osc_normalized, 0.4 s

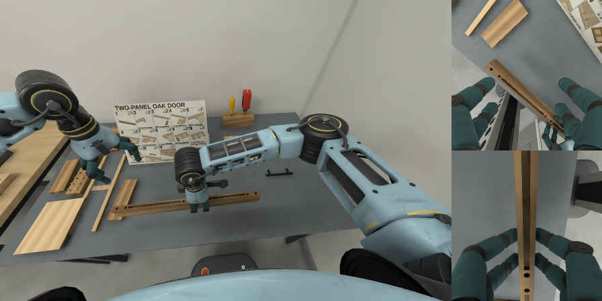R 328 57 150, 0 0 -100, -100 0 0, 12, tips 19 -14 130, 19 14 131, -19 14 131, -19 -14 131. L 398 274 300, 1 0 -100, 70 -71 1, 76, tips 19 46 131, 19 -46 131, -19 -46 131, -19 46 131. Base. Camera 129 -5 665, 62 -7 -78, -10 -99 0

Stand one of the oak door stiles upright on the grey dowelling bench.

[-0.002, -0.002, -0.225, -0.011, 0.001, 0.000, 1.00, 0.000, 0.000, 0.000, 0.000, 0.000, 0.000, 0.000, 0.000, 0.000, 0.000, 0.000, 0.000, 0.002, -0.001, -0.001, 0.000, 0.000, 0.000, -0.37, 0.000, 0.000, 0.000, 0.000, 0.000, 0.000, 0.000, 0.000, 0.000, 0.000, 0.000, 0.000, 0.000, 0.000, 0.000]
